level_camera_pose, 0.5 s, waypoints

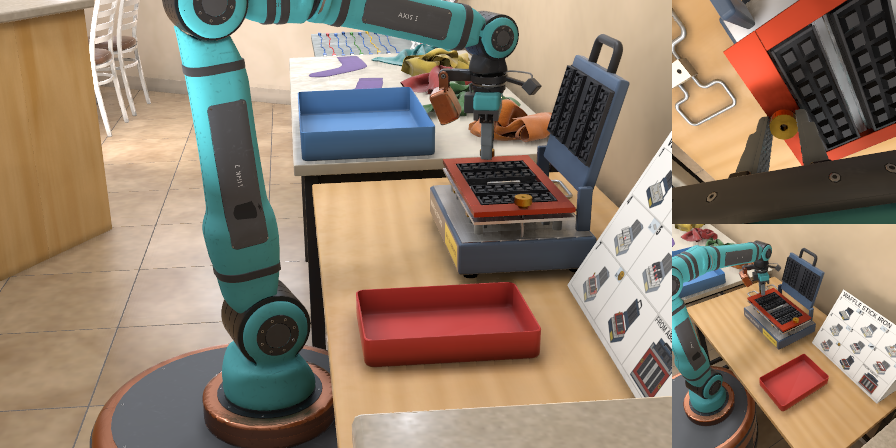R 279 498 1713, 0 100 0, -23 0 -97, 27. Camera 639, -1 35 94, 100 3 0
R570625678500600500477500403027

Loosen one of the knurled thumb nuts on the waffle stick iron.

R570625678500600500485500401042
